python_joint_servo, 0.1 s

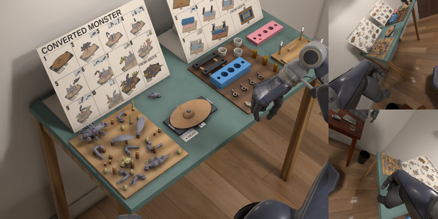R joints 75 44 -62 103 75 -95 -47, 414 -274 175, 1 0 -100, 50 87 0, 8, tips 15 30 125, 15 62 125, 6 44 75, -10 40 66, -22 39 60. L joints 93 98 -111 120 101 -33 -24, 364 280 174, -1 0 -100, -76 64 1, 23, tips 15 -20 124, 16 -73 125, 6 -43 74, -10 -40 66, -22 -39 60. Torso joints 646. Base. Camera -134 685 1345, 48 -48 -73, -70 -72 1
right.servo_j([1.315, 0.764, -1.078, 1.803, 1.301, -1.663, -0.828])
right.gripper.move(0.008)
right.move_thumb(0.015, 0.030, 0.125)
right.move_index(0.015, 0.062, 0.125)
right.move_middle(0.006, 0.044, 0.075)
right.move_ring(-0.010, 0.040, 0.066)
right.move_little(-0.022, 0.039, 0.060)
left.servo_j([1.620, 1.703, -1.941, 2.090, 1.770, -0.575, -0.420])
left.gripper.move(0.023)
left.move_thumb(0.015, -0.020, 0.124)
left.move_index(0.016, -0.073, 0.125)
left.move_middle(0.006, -0.043, 0.074)
left.move_ring(-0.010, -0.040, 0.066)
left.move_little(-0.022, -0.039, 0.060)
torso.move(0.646)
base.move(0.000, 0.000, 0.000)

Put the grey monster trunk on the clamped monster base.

right.servo_j([1.315, 0.765, -1.078, 1.802, 1.301, -1.663, -0.828])
right.gripper.move(0.007)
right.move_thumb(0.015, 0.030, 0.124)
right.move_index(0.015, 0.063, 0.125)
right.move_middle(0.006, 0.043, 0.074)
right.move_little(-0.021, 0.039, 0.060)
left.servo_j([1.618, 1.704, -1.941, 2.090, 1.769, -0.575, -0.418])
left.move_middle(0.006, -0.044, 0.075)
left.move_ring(-0.010, -0.040, 0.067)
left.move_little(-0.021, -0.038, 0.060)
base.move(0.052, -0.025, -0.009)
